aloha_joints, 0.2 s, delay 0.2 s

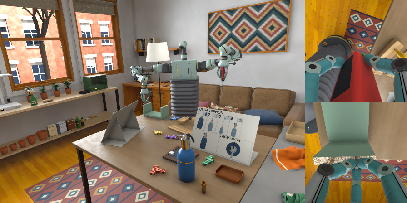R joints 97 76 -116 121 -124 87 -104, 349 -394 157, 1 0 -100, 57 -82 1, 3, tips 0 -9 147, 9 5 147, -8 5 147. L joints 126 62 -108 99 -117 128 10, 424 389 419, 0 1 -100, 94 34 0, 38, tips 0 24 144, 18 -21 144, -30 -3 144. Torso joints 409. Base. Camera 2322 215 705, -93 -25 -26, -24 97 -7
[2.207, 1.077, -1.887, 1.727, -2.041, 2.239, 0.180, 0.27, 0.000, 0.024, 0.144, 0.018, -0.021, 0.144, -0.030, -0.003, 0.144, 1.688, 1.325, -2.018, 2.116, -2.163, 1.514, -1.814, 0.02, 0.000, -0.009, 0.147, 0.009, 0.005, 0.147, -0.008, 0.005, 0.147, 0.409, 0.000, 0.000, 0.000]

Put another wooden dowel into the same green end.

[2.208, 1.075, -1.887, 1.724, -2.041, 2.240, 0.178, 0.16, 0.000, -0.013, 0.119, -0.023, 0.009, 0.104, 0.021, 0.014, 0.104, 1.681, 1.324, -2.019, 2.113, -2.163, 1.505, -1.811, 0.00, 0.000, -0.001, 0.143, -0.001, -0.001, 0.141, 0.000, 0.001, 0.142, 0.409, 0.000, 0.000, 0.000]
